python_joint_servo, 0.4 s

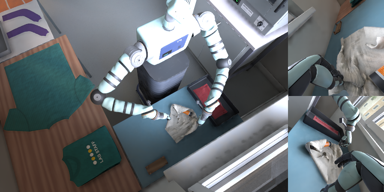R joints 27 78 -43 124 86 -49 6, 373 -239 128, 0 0 -100, 58 82 0, 66, tips 13 -1 105, 18 78 106, 3 78 105. L joints 54 21 -57 75 66 -59 21, 517 -24 53, -1 0 -100, -62 79 1, 0, tips 11 -31 105, 18 -37 104, 4 -37 104. Torso joints 312. Base. Camera 542 -439 1258, -30 14 -94, 50 86 -3
right.servo_j([0.465, 1.361, -0.751, 2.172, 1.509, -0.854, 0.112])
right.gripper.move(0.066)
right.move_thumb(0.013, -0.001, 0.105)
right.move_index(0.018, 0.078, 0.106)
right.move_middle(0.003, 0.078, 0.105)
left.servo_j([0.934, 0.365, -0.997, 1.304, 1.150, -1.035, 0.365])
left.gripper.move(0.000)
left.move_thumb(0.011, -0.031, 0.105)
left.move_index(0.018, -0.037, 0.104)
left.move_middle(0.004, -0.037, 0.104)
torso.move(0.312)
base.move(0.000, 0.000, 0.000)

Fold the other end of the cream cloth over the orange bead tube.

right.gripper.move(0.067)
right.move_thumb(0.013, -0.001, 0.104)
right.move_middle(0.004, 0.079, 0.105)
left.servo_j([0.937, 0.346, -0.985, 1.166, 1.166, -0.950, 0.257])
left.move_thumb(0.018, -0.071, 0.080)
left.move_index(0.013, -0.014, 0.088)
left.move_middle(0.004, -0.026, 0.097)
